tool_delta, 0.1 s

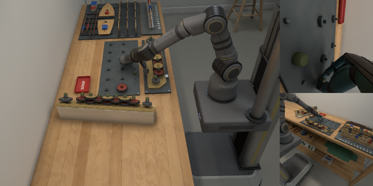R -96 835 1129, 1 71 71, -100 3 -1, 4, tips 13 27 105, 14 49 106, 5 37 57. Base. Camera 1673, -2 68 73, 100 4 0

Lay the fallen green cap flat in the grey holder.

R495500496500505500496t501507498i501493498m500500499 B500500500
